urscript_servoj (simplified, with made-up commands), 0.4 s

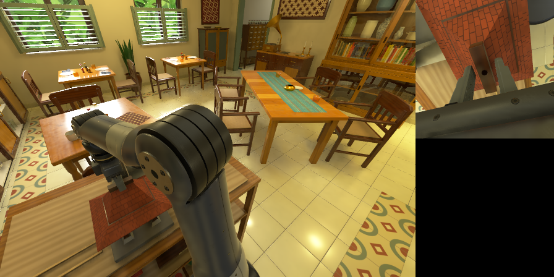R joints -17 21 79 0 81 107, 469 126 277, 0 0 -100, -100 0 0, 33. Torso joints 498. Base. Camera 11 102 719, 65 -48 -59, -59 -80 0
servoj([-0.2977, 0.3589, 1.3723, -0.0001, 1.4082, 1.8684])
rq_move(179)
set_torso([0.498])
set_base([0.000, 0.000, 0.0000])

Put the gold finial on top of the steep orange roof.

servoj([-0.2949, 0.3498, 1.3390, -0.0014, 1.4518, 1.8656])
rq_move(168)
